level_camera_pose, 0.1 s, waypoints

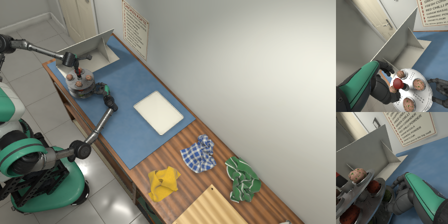R -330 1301 936, -89 30 34, 36 0 93, 29, tips 15 16 125, 15 77 125, 7 44 74, -9 40 66, -21 39 59. L -413 1108 933, -1 100 4, 33 4 -94, 56, tips 15 -12 124, 24 -82 126, 6 -83 125, -10 -40 66, -21 -39 60. Base. Camera 1354, 11 85 51, 99 -13 0
R418825484411530534536500593029t500500500i500500500m500500500r500500500l500500500 L397777483499600504533504406056t500500500i500500500m500500500r500500500l500500500 B500500500

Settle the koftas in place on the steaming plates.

R416825485411530534535500594029i500499500m500500499l500500499 B500501500
